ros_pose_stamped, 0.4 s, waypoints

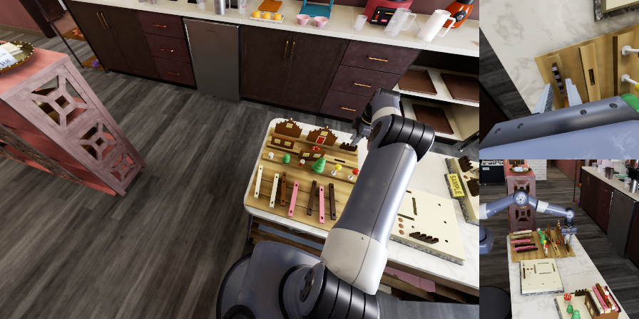R 716 -92 96, 0 0 -100, -100 -5 0, 28. Base. Camera 9 179 752, 53 21 -82, 37 -93 0
pose: {position: {x: 0.7159, y: -0.0922, z: 0.0955}, orientation: {x: -0.724, y: 0.690, z: -0.002, w: 0.001}}
gripper: {position: 0.0276}
base: {forward: 0.0000, left: 0.0000, turn_left: 0.000}

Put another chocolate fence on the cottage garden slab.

pose: {position: {x: 0.7159, y: -0.0930, z: 0.0506}, orientation: {x: -0.724, y: 0.690, z: -0.002, w: 0.001}}
gripper: {position: 0.0077}
base: {forward: 0.0000, left: -0.0001, turn_left: 0.000}
